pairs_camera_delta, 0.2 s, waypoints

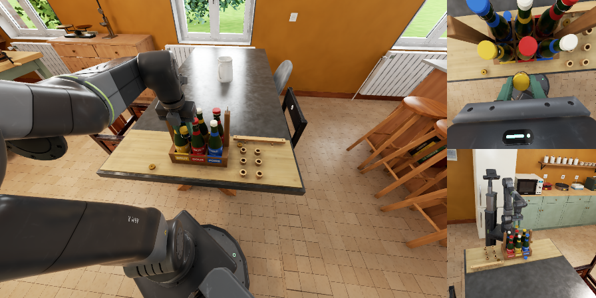R -141 -66 539, 2 53 85, 99 8 -7, 35. Base. Head -49 48. Camera 616, 0 -67 -74

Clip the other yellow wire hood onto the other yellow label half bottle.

position x=+10 y=-88 z=-7 rotation rx=+0.1 ry=+0.0 rz=+0.0 grip=-10 | base forward=+1 left=+0 turn_left=+0.0 | head pan=+0.1 tilt=-0.1
